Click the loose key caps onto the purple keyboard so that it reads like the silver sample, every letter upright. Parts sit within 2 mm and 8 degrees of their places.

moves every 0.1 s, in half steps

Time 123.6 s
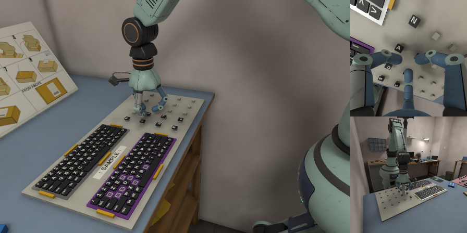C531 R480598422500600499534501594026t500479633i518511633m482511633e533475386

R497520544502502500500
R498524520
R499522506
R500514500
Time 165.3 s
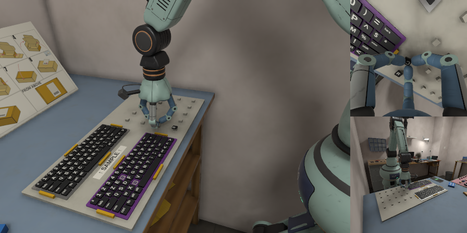C531 R488599404500600500506500600013t500484633i513507633m488506633e536468380

R488500444500416500500
R487500442500412500500
R489500442500412500500
R489500442500410500500
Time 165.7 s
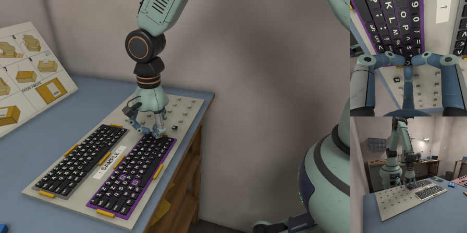C531 R486599392500600500443500582013t500484633i513507633m488506633e535467374

R489500442500410500500
R489500442500410500500
R489500440500410500500
R489500440500410500500
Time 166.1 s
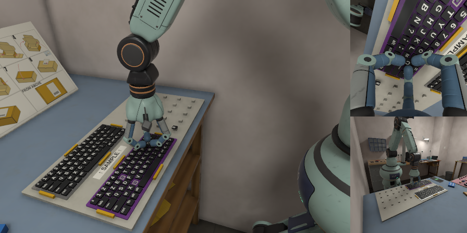C531 R483599379500600500404500528013t500484633i513507633m488506633e534466368

R489500442500410500500
R489500442500410500500
R489500440498410500500
R489500442498410500500
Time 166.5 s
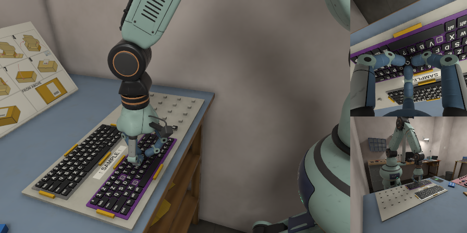C531 R481599366500600500408500461013t500484633i513507633m488506633e532466362

R489500442500410500500
R491500443500412500500
R490500447500420500500
R491500457500434500500
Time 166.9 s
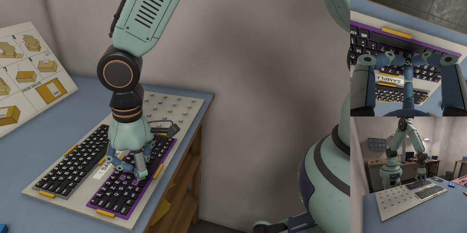C531 R479599356500600500444500417013t500484633i513507633m488506633e531467356

R494504469500452500500
R496510481500470502500
R499518492500486502500
R500522498
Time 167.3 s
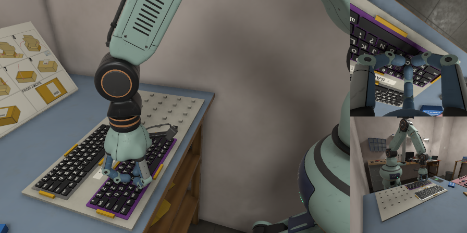C531 R478601351500600500467500406013t500484633i513507633m488506633e529468354

R500514500
R500504502500500500500
R500500502
hold
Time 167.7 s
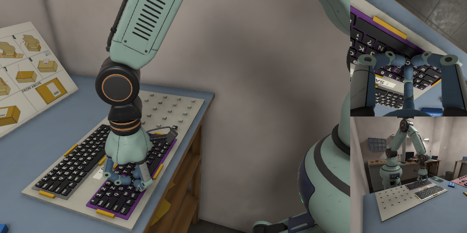C531 R478603351500600500467500406013t500485633i513507633m489506633e528470354

Rt500503498i496497497m505497496
Rt500501499i498499499m502499499
Rt500499500i501501500m499501500
Rt500496500i503502500m497502500
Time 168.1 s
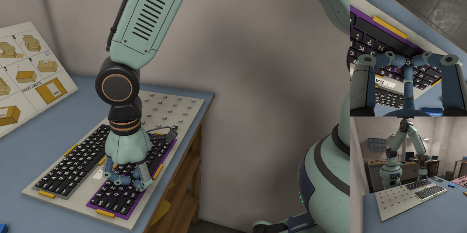C531 R478603351500600500467500406014t500484632i513508633m488507633e528470354

Rt500494500i505503500m495503500
Rm493504500
Rm495503500
hold
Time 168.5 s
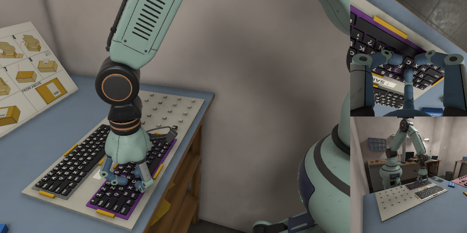C531 R478603351500600500467500406025t500479632i518510633m482510633e528470354

Rm499500500
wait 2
R500494500
R502490500500500498500
R510490501501500492500
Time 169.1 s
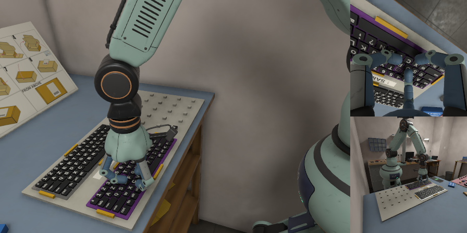C531 R478602351501600500467501406026t500479632i518511633m481510633e529469354

R518492504504500484500
R521494507504500480500
R524500505504500480500
R514516504502500486500
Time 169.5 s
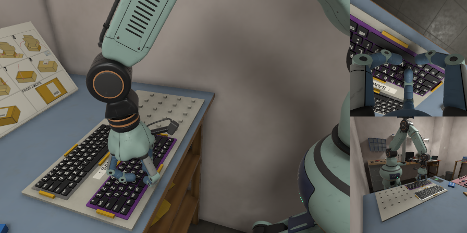C531 R483601352514599503467508406027t500479632i518511633m481510633e528470354

R506528501
R500522500
hold
hold
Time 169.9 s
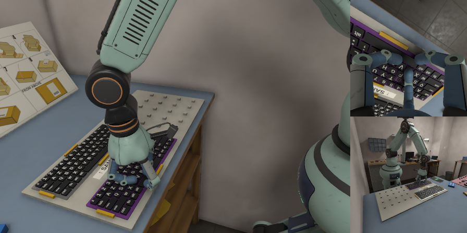C531 R483603352514599503467507406025t500479632i518511633m484509629e526472354

R506492501m497502505
R506474503500500498500m496502506
R508468517500500504500
R514474536499500510500m500500499
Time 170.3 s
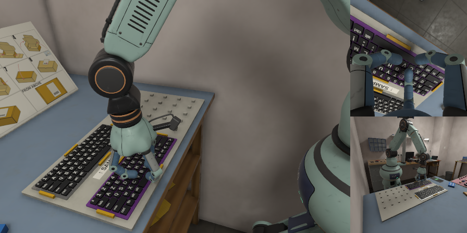C531 R484599355512599503467507406027t500479632i518511633m480511635e529469354

R523484565498500514500
R530494590496502514500m501499498
R536500605496502514500
R537500611499502512500
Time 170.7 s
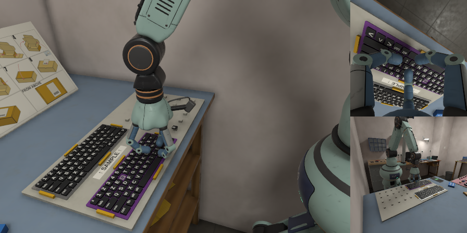C531 R491597375502600500466500406027t500479632i518511633m481510633e536463363

R539498613
R538500609502500502500
R533500598
R529502584
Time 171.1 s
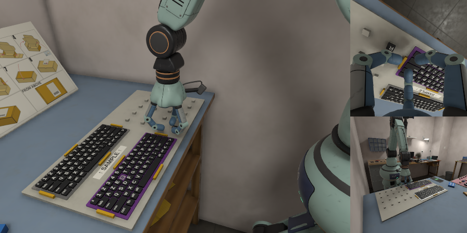C531 R498597395500600500466499406026t500479632i518511633m481510632e541462374

R519510559502502498500
R512520536
R504526515
R502524504
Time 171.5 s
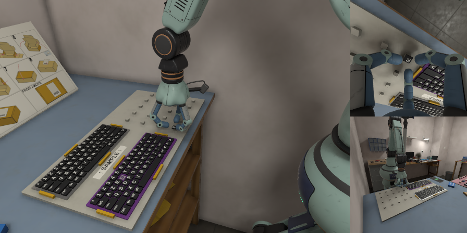C531 R501602404500600500465500406026t500479632i518511633m481510632e540465379

R500514500
hold
hold
R502500500t500505500i495497499m504498500
R502500498
